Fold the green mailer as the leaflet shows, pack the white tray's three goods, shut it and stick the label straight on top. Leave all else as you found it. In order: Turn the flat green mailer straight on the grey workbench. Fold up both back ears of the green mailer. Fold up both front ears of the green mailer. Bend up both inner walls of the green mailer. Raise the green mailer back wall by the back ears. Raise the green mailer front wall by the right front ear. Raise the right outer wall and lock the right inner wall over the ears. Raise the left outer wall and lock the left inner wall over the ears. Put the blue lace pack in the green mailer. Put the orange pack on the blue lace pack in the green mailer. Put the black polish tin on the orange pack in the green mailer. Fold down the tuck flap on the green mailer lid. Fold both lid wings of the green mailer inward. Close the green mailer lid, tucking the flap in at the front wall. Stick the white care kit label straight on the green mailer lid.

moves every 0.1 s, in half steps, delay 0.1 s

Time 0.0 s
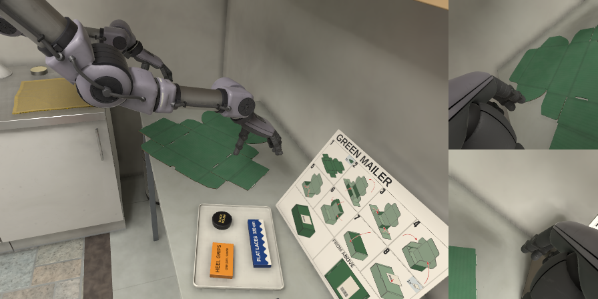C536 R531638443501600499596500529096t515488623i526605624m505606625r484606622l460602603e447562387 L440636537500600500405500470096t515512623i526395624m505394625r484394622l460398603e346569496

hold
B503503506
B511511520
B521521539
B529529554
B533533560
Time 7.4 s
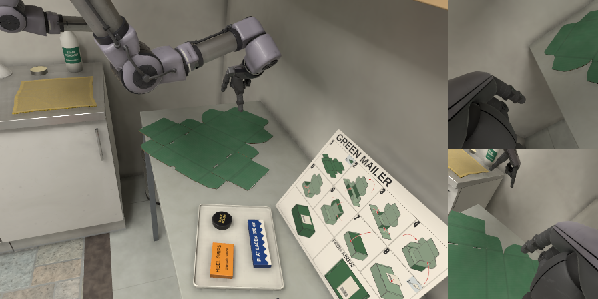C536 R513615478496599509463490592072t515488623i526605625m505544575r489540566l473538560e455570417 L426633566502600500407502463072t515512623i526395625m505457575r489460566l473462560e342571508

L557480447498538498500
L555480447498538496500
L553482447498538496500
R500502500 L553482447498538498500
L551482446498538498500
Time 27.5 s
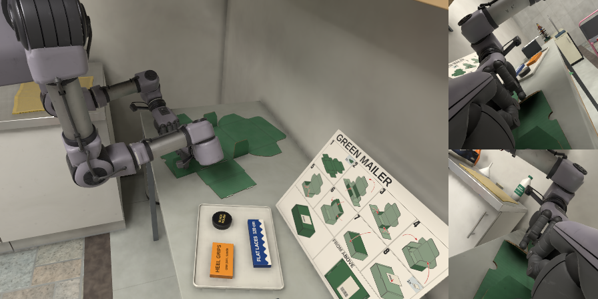C536 R471670470481594529449465579009t515519608i522542564m505544574r489540566l473538560e424626404 L457670491519594471449534579009t515481608i522459564m505456574r489460566l473462560e376626477

R536458453470500481500 L473458552530500521500
R551464442471500483500 L472464570528500519500
R572480442477500486500 L478480590523500514500
R587498448483500488500 L489496601517500512500
R597508453485500491500 L494506610513502509500
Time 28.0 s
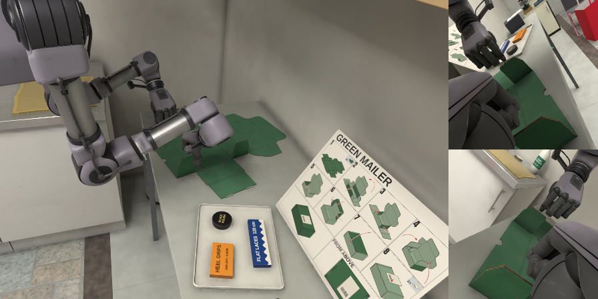C536 R486663456495600508446491584009t515518608i522542564m505544574r489540566l473538560e433626401 L450663511505600493446508584009t515482608i522459564m505456574r489460566l473462560e377627487

R599510455487500493500 L498510606511502507500
R598516457490500495500 L502516607509500507500
R598520461494500495500 L507520605
R600524465 L511524605
R593526470 L511524599502500500500
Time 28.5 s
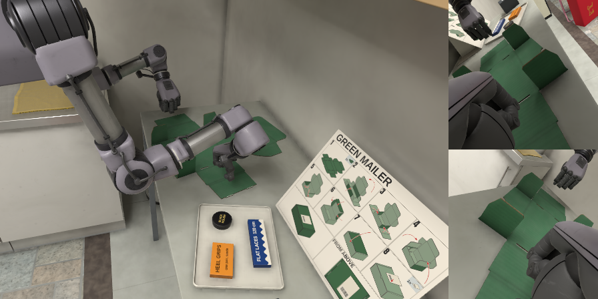C536 R512668445499600500446499584009t515518608i522542564m505544574r489540566l473538560e456622394 L451668540500600499446501584009t515482608i522459564m505456574r489460566l473462560e380622512

R560518479 L506516563
R521506492 L502506522
R496502498
hold
hold
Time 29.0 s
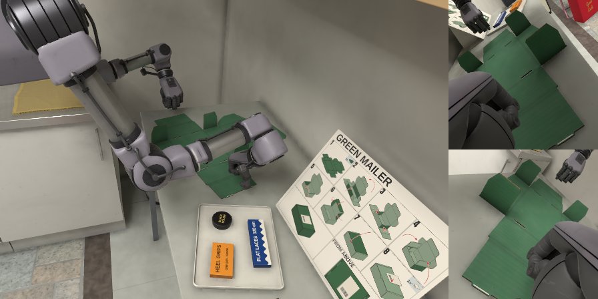C536 R520670442500600500446500584009t515518608i522542564m505544574r489540566l473538560e462619394 L452670548500600500446500584009t515482608i522459564m505456574r489460566l473462560e382620518

hold
L500500496
R500500500
hold
hold
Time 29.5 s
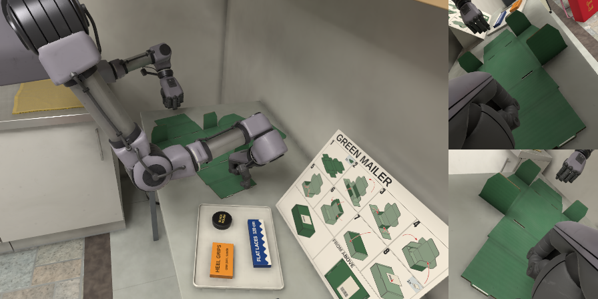C536 R520670442500600500446500584009t515518608i522542564m505544574r489540566l473538560e462619394 L452670548500600500446500584009t515482608i522459564m505456574r489460566l473462560e382620517

hold
R500528500 L500530500
R500556502 L500556500
R495560506 L502560496
R495546510 L505546494
R493526513 L509526489
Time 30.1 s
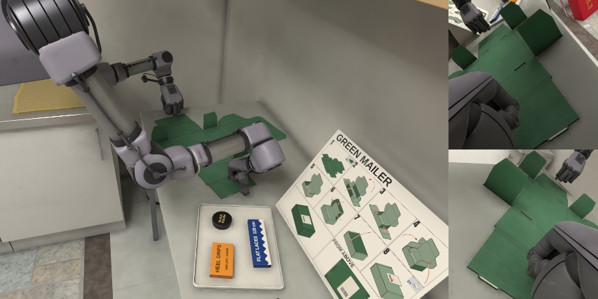C536 R520680443499600500446499584009t515518608i522542564m505544574r489540566l473538560e462619397 L453680547500600499446500584009t515482608i522459564m505456574r489460566l473462560e385620516

R490506517 L512506483
R487494513 L507492485
R489480507 L501478488
R491470507 L503470490
R495464512 L507464491
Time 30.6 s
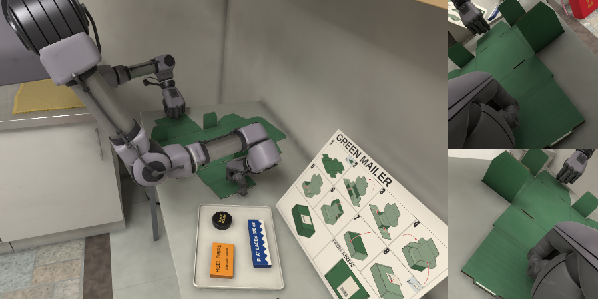C536 R518678445500600500446500584012t516516610i522542564m505544574r489540566l473538560e461620398 L454678545499600500446499584012t515484610i522459564m505456574r489460566l473462560e385621514

R491462515 L511462485
R486462521 L512462481
R482464524 L514464475
R481468528 L519468472
R475470536506500505500 L524470462496500498500
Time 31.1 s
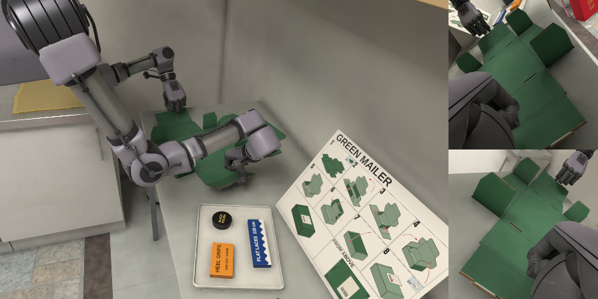C536 R516669448500600500446501584013t516515610i522542564m505544574r489540566l473538560e459621399 L456669542500600501446499584012t516485610i522459564m505456574r489460566l473462560e386621512

R470472543509500507500 L526472456490500495500
R468482543511498509500 L526482454487500493500
R470494539513498509500 L524492458485500491500
R475504536513500509500 L522502462485500491500
R475510532513500511500 L519510464485502491500
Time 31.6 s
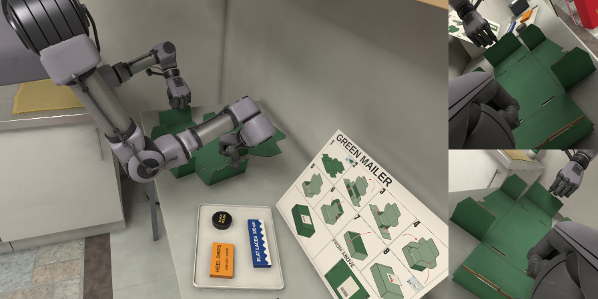C536 R510663458496600507446492584009t517519607i522542564m505544574r489540566l473538560e456621403 L463662532505600493446508584009t517481607i522459564m505456574r489460566l473462560e388622507

R473520534517500512500 L519520464485502491500
R475526536519500512500 L522524462483500490500
R476530538521500514500 L524530460479500486500
R476534538525500514500 L524536462475500484500
R481544528527500516500 L516546473473500484500
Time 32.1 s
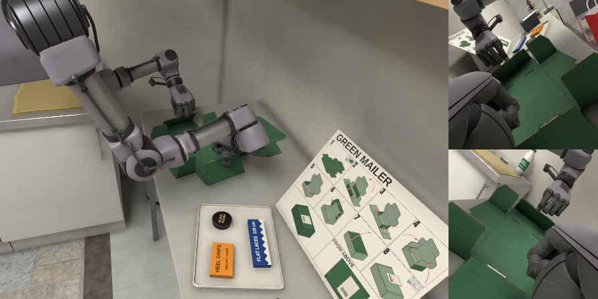C536 R504669468485596522448473581010t516518608i522542564m505544574r489540566l473538560e455621405 L469668522514596478448527581010t515482608i522459564m505456574r489460566l473462560e390622506

R488550517525500516500 L512548483475500484500
R495532506515500509500 L505532492485498491500
R498512502
hold
hold
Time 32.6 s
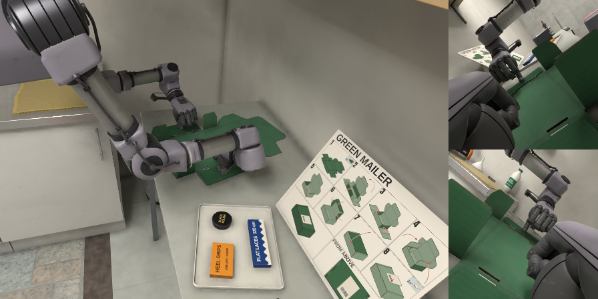C536 R501675472477591535451458576010t516518608i522542564m505544574r489540566l473538560e458620404 L472675518522591465451542576009t515482608i522459564m505456574r489460566l473462560e390621508

R510486475 L482486520
R524472452 L466472545
R536480437 L457478558
R537498441 L461496559
R535512447 L465512553
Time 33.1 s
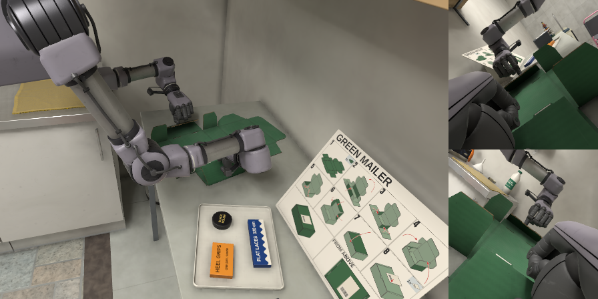C536 R507672463477591535451458576009t516519608i522542564m505544574r489540566l473538560e463619396 L465672527522591465451542576009t515481608i522459564m505456574r489460566l473462560e384620516

R526520460 L472522540
R510526483 L489526515
R496528504 L502528496
R491520515 L509520487
R491512515 L509512487
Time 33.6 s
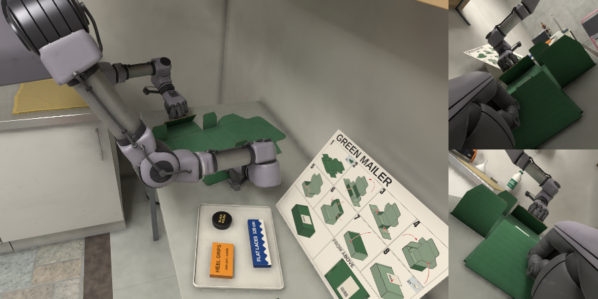C536 R511677457477591536451458576010t516518608i522542564m505544574r489540566l473538560e466617396 L462677533522591465451542576009t516482608i522459564m505456574r489460566l473462560e385619519

R485512513 L508512483
R483512514t499501500 L506512480
R485512511 L502510482
Rt500501500
L497510490
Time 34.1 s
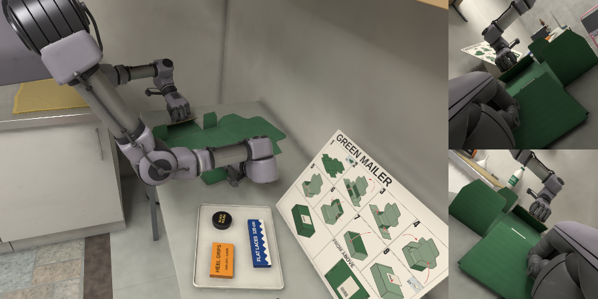C536 R510677460479592534451460577010t515518609i522542564m505543574r489540566l473538560e464618397 L464677531522592467450540577010t515483609i522459564m505457574r489460566l473462560e386619517

Lt501499500
R490510503
R490502503 L497502490
R488492503 L499492488
R487480507 L501480488
R489470511t501502499 L505470486496500498500
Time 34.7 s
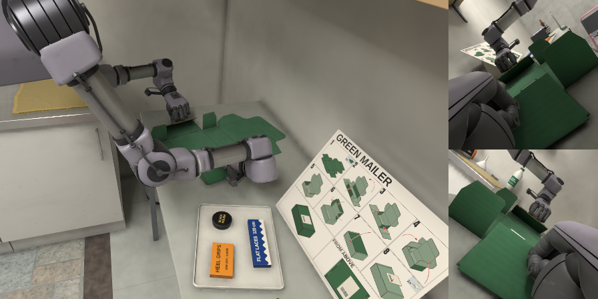C536 R509674460478591535451459577012t515516609i522542564m505543574r489540566l473538560e464619396 L463674530522591466450541577012t515484609i522459564m505457574r489460566l473462560e385620517

R488466517 L512464483
R486464521 L514464479
R484464525 L514464475
R484466523 L514464477
R502468498494500497500 L500466502506502505500
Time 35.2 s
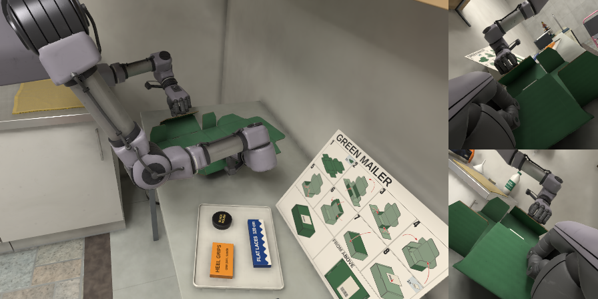C536 R507666463478591535451459577011t516517608i522542564m505544574r489540566l473538560e461620396 L465666527522591465451541577011t516484609i522459564m505456574r489460566l473462560e383621515

R522462474485500491500 L487462531515500509500
R534440481475500484500 L497440538525500514500
R528428503473500484500 L514428523527500516500
R515450511483500488500 L517448510519500512500
R506480505492500495500
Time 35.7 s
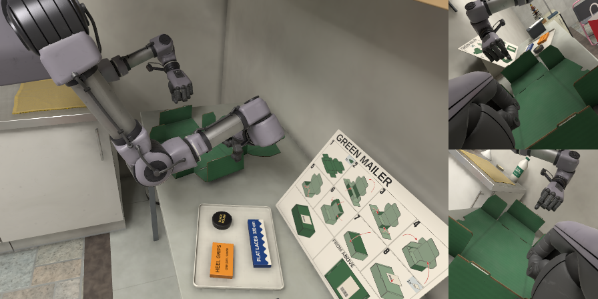C536 R513653461488598519447478582009t516519608i522542564m505544574r489540566l473538560e463619399 L466652534512598482447521582009t516482609i522459564m505456574r489460566l473462560e387620515

hold
hold
L502500500
Lt500501503i499505512m500500504
Lt499509511i499499540m500495522
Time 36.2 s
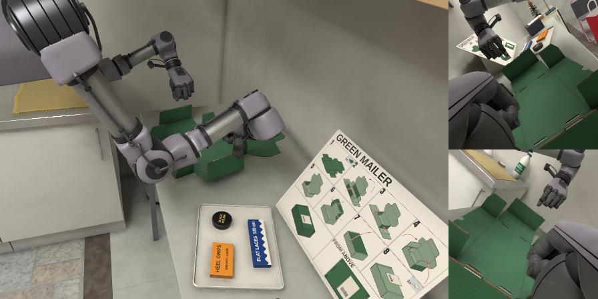C536 R513652461489598518447479582009t516519608i522542564m505544574r489540566l473538560e463619400 L466652534512598483447521582008t516483611i521463572m505457577r489460566l473462560e387620515

Lt499520515i501469559m500472544
Lt500525511i505437546m500449543
Lt500520503i505442518m500446525
Li503468499m500467506
Lt500504499i501487497m500484500
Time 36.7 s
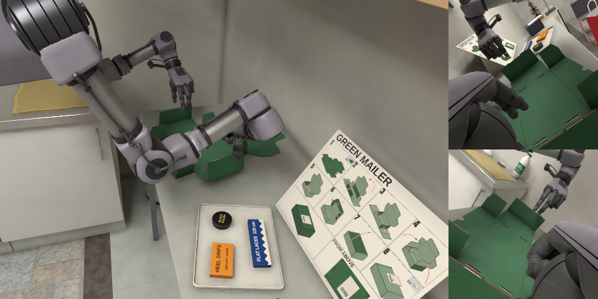C536 R513652461488598518447479582009t516519608i522542564m505544574r489540566l473538560e463619400 L466652534512598483447521582094t515510624i525403627m505400626r489460566l473462560e387620515

hold
hold
hold
Ri500499500
Rt500498504i499495512m500500504
Rt499491512i499500540m500505523
